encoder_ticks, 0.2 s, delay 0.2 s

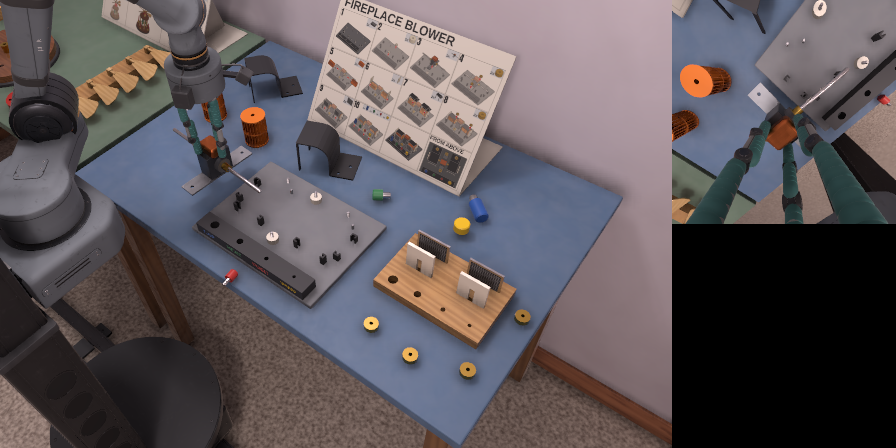R joints -42 79 8 125 -15 56 132, 392 -57 132, -1 1 -100, -8 -100 -1, 43. Torso joints 684. Base. Camera -144 -841 940, 49 43 -76, 62 -78 -3
1573,2946,2141,3465,1883,2683,3551,43,684,0,0,2048

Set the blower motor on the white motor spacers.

1703,2929,2192,3364,1864,2739,3392,33,684,0,0,2048
